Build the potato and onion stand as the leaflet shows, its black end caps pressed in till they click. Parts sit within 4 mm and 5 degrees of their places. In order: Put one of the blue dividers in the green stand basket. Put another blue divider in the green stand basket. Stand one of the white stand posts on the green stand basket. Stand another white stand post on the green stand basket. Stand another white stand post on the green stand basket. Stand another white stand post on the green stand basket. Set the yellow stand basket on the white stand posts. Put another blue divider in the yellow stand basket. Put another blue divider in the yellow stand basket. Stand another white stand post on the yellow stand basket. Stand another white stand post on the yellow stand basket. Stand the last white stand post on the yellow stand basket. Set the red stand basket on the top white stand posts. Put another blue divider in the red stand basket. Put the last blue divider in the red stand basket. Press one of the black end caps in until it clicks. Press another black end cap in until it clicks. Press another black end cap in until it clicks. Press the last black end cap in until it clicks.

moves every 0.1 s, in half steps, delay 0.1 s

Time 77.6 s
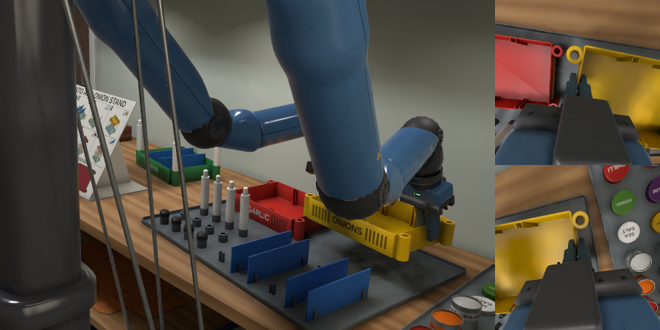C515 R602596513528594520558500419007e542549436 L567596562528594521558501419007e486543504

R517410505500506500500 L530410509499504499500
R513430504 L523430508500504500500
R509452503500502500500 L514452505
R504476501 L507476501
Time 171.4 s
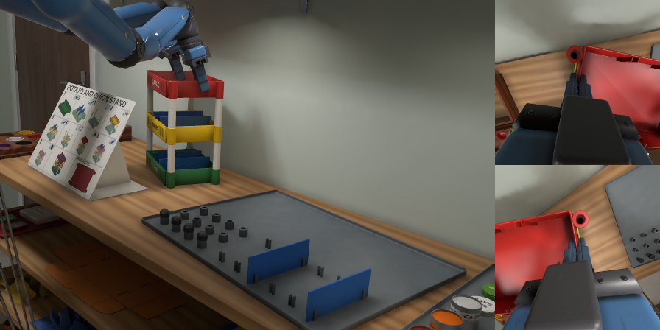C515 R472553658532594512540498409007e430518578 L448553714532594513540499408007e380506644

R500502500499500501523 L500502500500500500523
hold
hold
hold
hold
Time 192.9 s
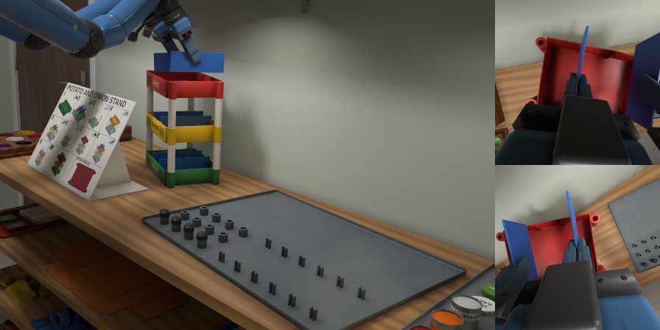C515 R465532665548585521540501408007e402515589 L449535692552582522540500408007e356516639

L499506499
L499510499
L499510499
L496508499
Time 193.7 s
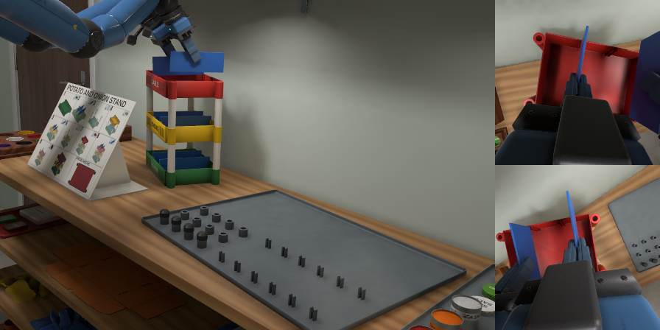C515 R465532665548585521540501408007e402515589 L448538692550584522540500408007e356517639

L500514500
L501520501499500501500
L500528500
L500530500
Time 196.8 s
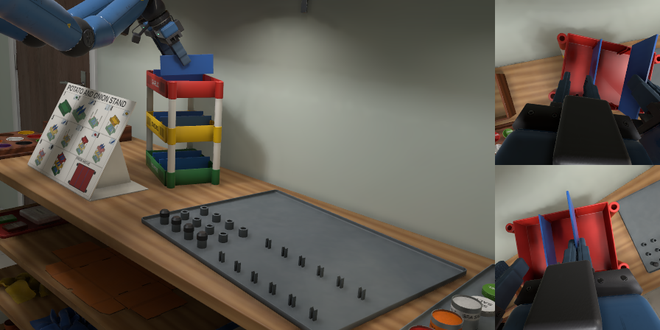C515 R457535673552582522539500408007e396515592 L440533700549585521540500408028e353515644

hold
hold
hold
L496498499
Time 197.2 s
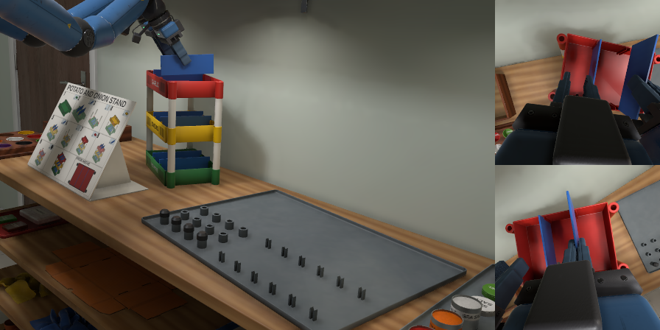C515 R457535673552582522539500408007e396515592 L440533701549585521540499408028e353515644

hold
L499500499
hold
hold
R499502501
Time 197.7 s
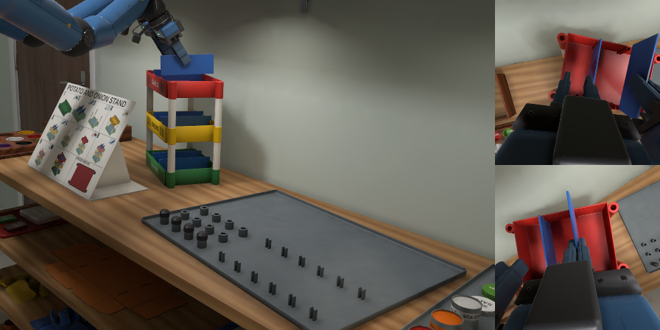C515 R457535673552582522539500408007e396515592 L440533701549585521540500408028e353515644

R497506500
R497510500
R497512500
R496508499
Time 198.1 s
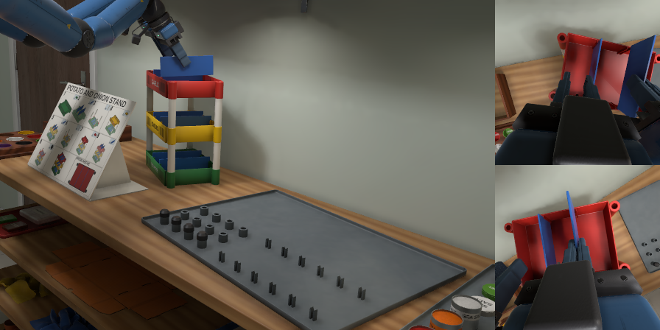C515 R457537674552582522539500408007e396516592 L440533701549585521540499408028e353515644

R496504496
R497504497500500503500
R500506500497500506500
R501508501497500506500
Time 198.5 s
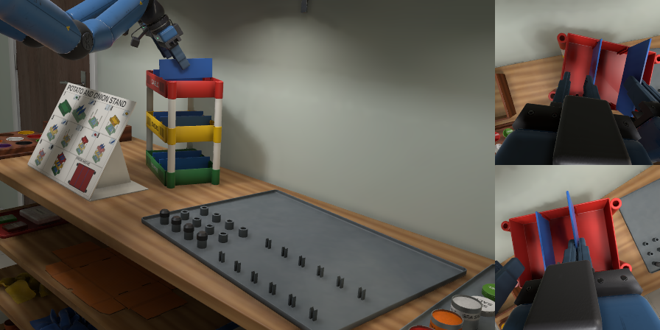C515 R456538673551583522539500408007e396516591 L440533701549585521540500408028e353515644

R500512500497500506500
R500520500
R500526500
R500532500
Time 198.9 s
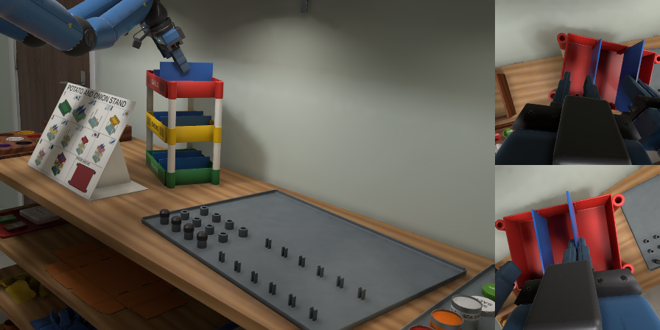C515 R457542674548585521539500408007e397515591 L440533701549585521540500408028e353515644

R500532500
R500524500
R500516500
hold
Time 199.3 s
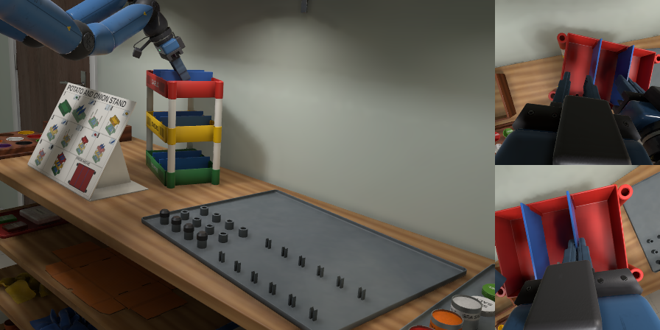C515 R457548674548585521539500408007e396517591 L440533701549585521540500408028e353515644

hold
hold
hold
R500502500500500500521
hold
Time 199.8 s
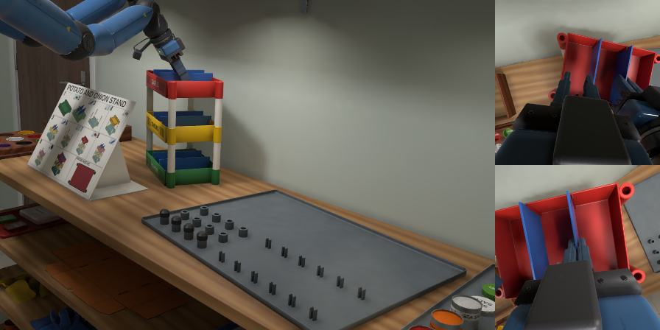C515 R457548674548585521539500408007e396517591 L440533700549585521540500408028e353515644

hold
hold
hold
hold
R499488499 L499488499
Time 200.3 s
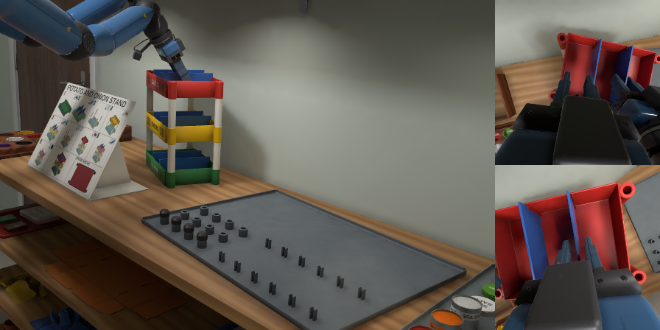C515 R457549674548585521539500408028e396517590 L440533701549585521540499408028e353515644

R499470499 L499470499
R497456497500498500512 L498468496500498500512
R495452493500496500500 L495486490
R486460479500490500500 L486506474501494501500
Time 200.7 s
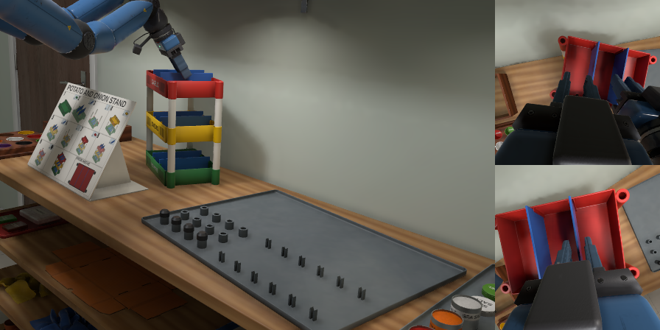C515 R456542673548585521540500409028e397516591 L440528700548585521541499409028e354514644

R471476458499478501500 L473520449500488503500
R460494440499470501500 L462528428499484501500
R457504431499466501500 L456530417499482501500
R454510429497466503500 L453532415499482504500
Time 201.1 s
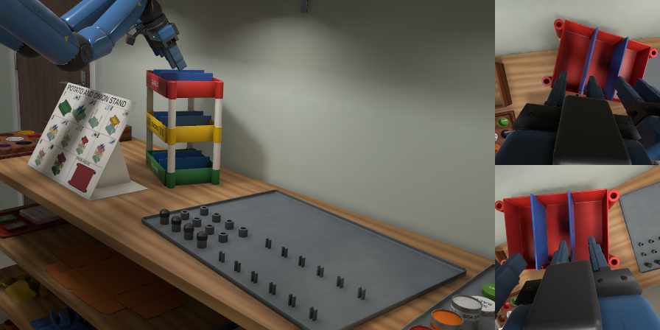C515 R450538664543585529556500417040e394530582 L433533688546585525549500413040e350528635

R454512429497466503500 L455532416499482504500
R460512440497468503500 L461530430499484501500
R469508456499476501500 L472524448499486501500
R483506474499488501500 L483514471
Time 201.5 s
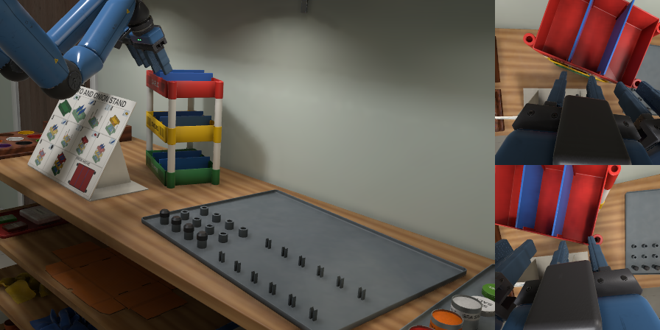C515 R441540649534586538574500433040e392541572 L424539671541586531560500420040e345540624

R492504490 L492506488
L499502499499500501500
hold
R500500500500498500500
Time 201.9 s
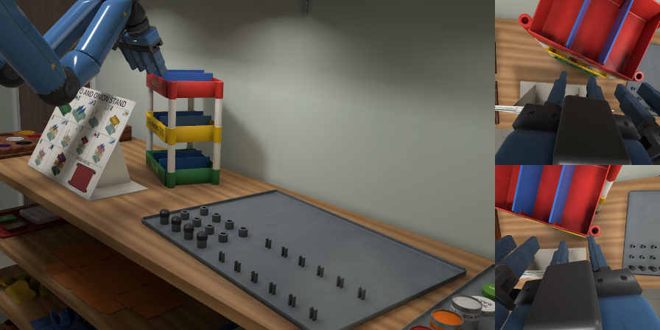C515 R439540647532587539577500436040e392542571 L422540669539587531562500421040e344540623

hold
R500500497500500500500
hold
hold
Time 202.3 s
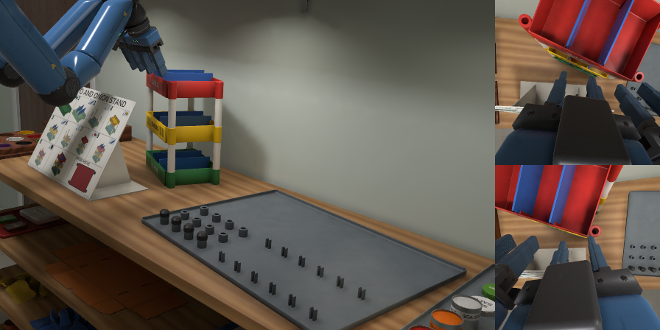C515 R439540647532587539577500436040e392542571 L422540669539587531562500421040e344540623

L501500499
hold
hold
hold
B499499500
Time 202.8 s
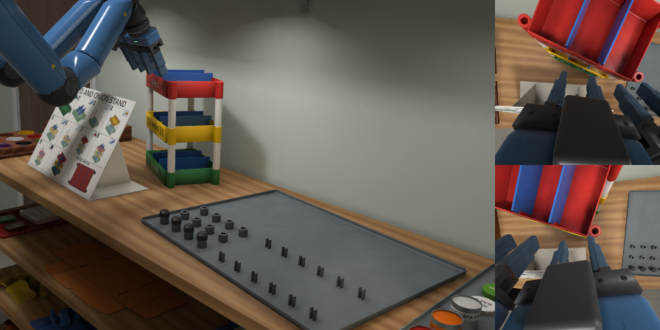C515 R439541647532587539577500436040e392542571 L423541669539587531562500421040e344540623

B497495500
B495490500
B492485500
B489480500
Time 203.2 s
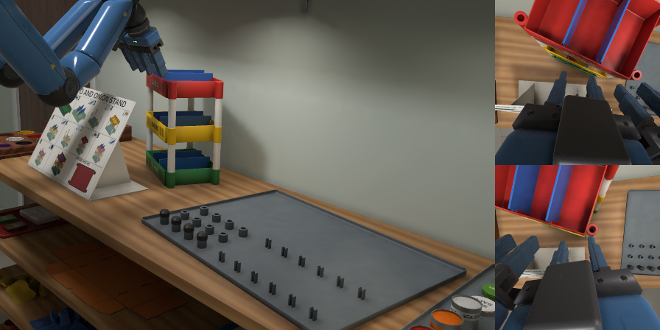C515 R440541644532587538577500436040e393542567 L424541665539587531562500421040e345540619

B486475500
B483470501
B481467501
R498498496 B479463500
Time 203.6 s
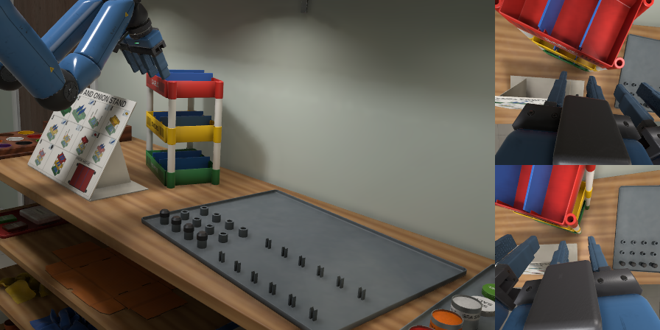C515 R444541629532587539577500436040e397542553 L427541650539587531562500421040e349540604

B478460500
B477458501
B475456500
B474454500
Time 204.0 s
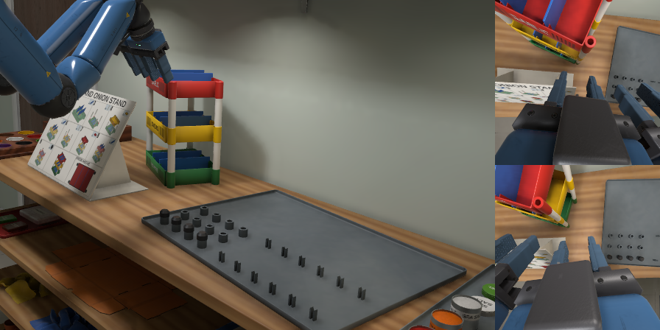C515 R449541608532587539577500436040e402542532 L433541630539587531562500421040e355540584

B474453501
B474453501
B473453500
B474454500
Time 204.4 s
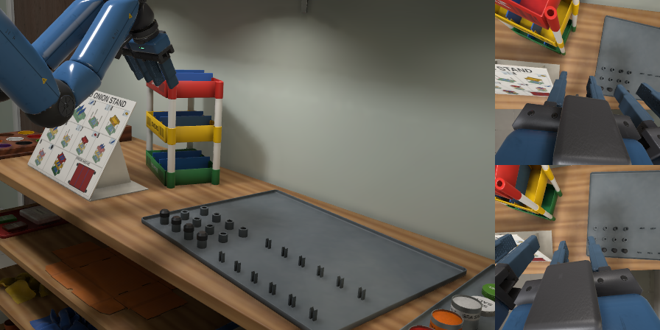C515 R455541585532587539577500437040e408542509 L439540606539587531562500421040e361540561

B475455500
B476457500
B478460500
B480463501
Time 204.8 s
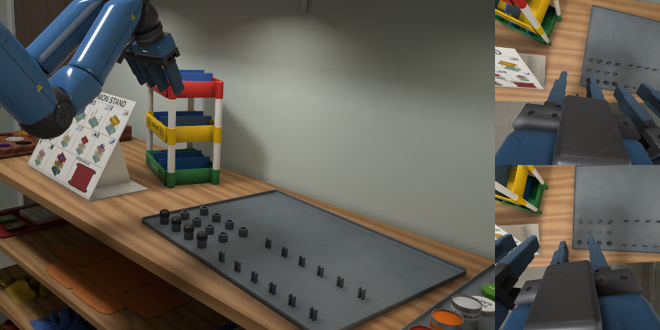C515 R461540563532587539577500437040e414542488 L445540585539587531562500421040e366540539

B482467501
B483471500
B486475500
B489479500
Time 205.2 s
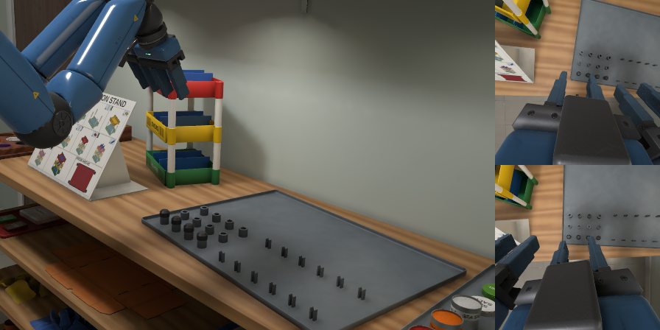C515 R465541549531587539577500437040e418542473 L448540571539587531562500422040e370540525

B491484500
B494489500
B497495500
hold
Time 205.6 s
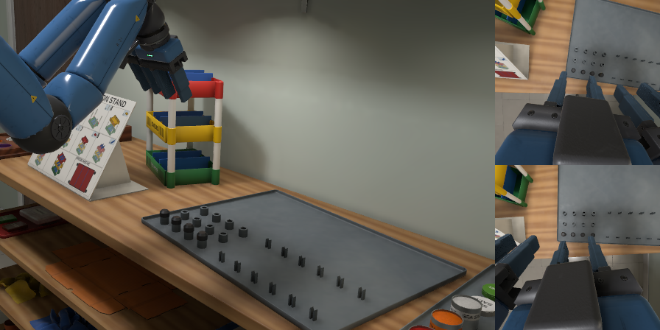C515 R467540543531586539577501437040e420542467 L450540565539587531562500422040e372540519

hold
hold
hold
hold
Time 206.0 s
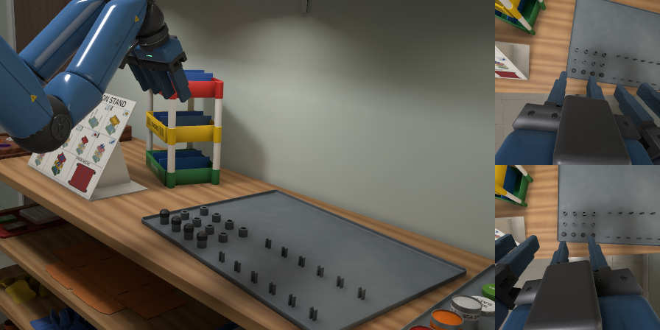C515 R466541544532587539577500437040e420542468 L450541566539587531562500422040e372540519

R501502496 L501502496
R501516499 L501516499
R499538501 L499538501
R500566503 L500566503
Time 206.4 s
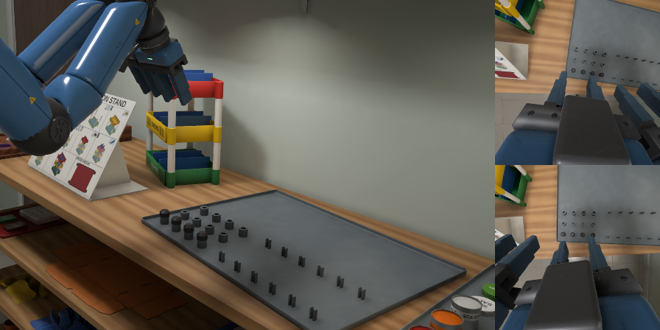C515 R467545544531587539577500437040e419544466 L450545565539587531562500422040e370542518

R501588501 L501588501
R503598500 L503598500
R503598500 L503598500
R503598500 L501598499
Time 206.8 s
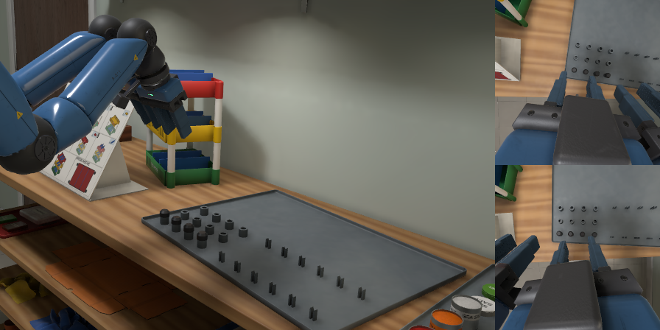C515 R467566544531587539577500437040e415550458 L451566566539587531562500422040e363548515

R503598500 L500598500
R503600500 L501598501
R501600501 L501598501
R500598500 L501598501
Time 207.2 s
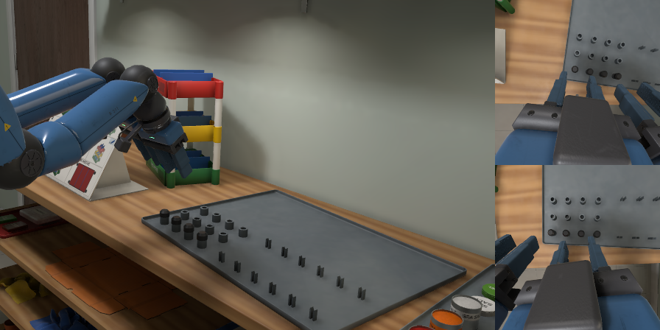C515 R468588545531587539577500437040e412554453 L451588566539587531562500421040e358552512

R501592499 L503594500500498500500
R503572500 L501572499
R503546500 L500546500
R500522500 L500522500
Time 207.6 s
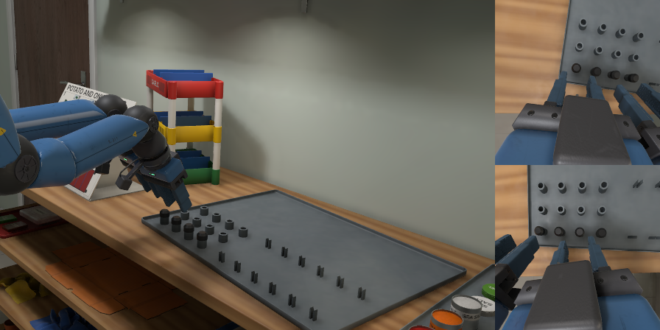C515 R468605545531587539577500437040e412555451 L452604566539587531562501422040e357553512

hold
hold
hold
hold
hold
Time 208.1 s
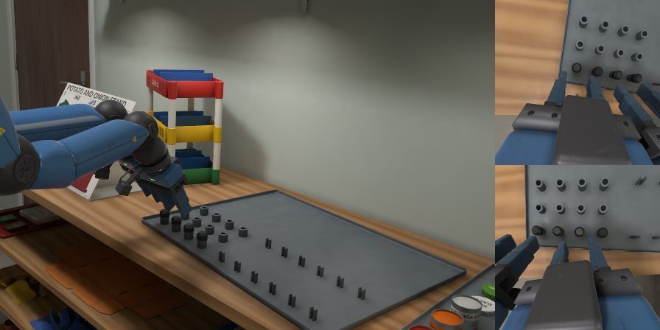C515 R468605545531587539577500437040e412555451 L452605566539587531562500422040e357553512

hold
R501498501
hold
R500498500
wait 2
R516528515 L516530515
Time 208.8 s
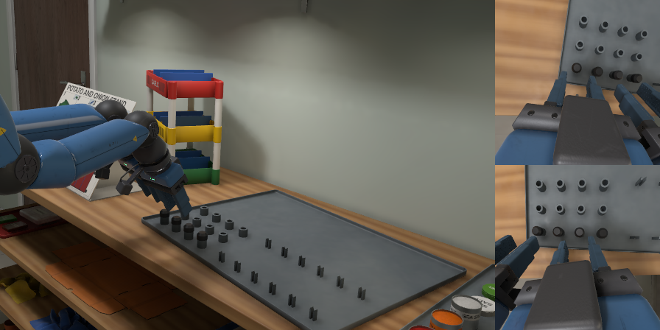C515 R468605545532587539577500437040e412555452 L452605566539587531562500422040e357553512

R533556530 L531556528500498497500
R531556528 L530558527
R519544518 L519544520
R507524507 L508522510
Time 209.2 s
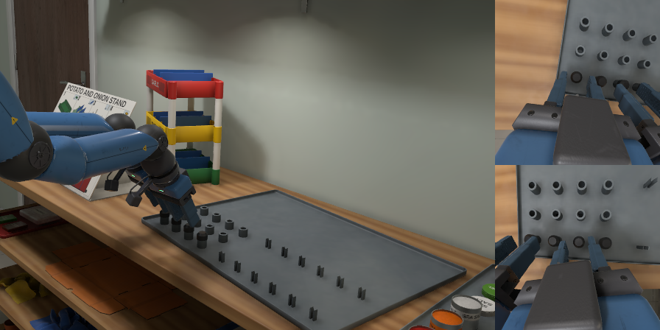C515 R474615550531587539577500437040e417549459 L457616571539586531563500422040e365546517

R500504500
hold
R499496499500500500460 L497498497500500500460
hold
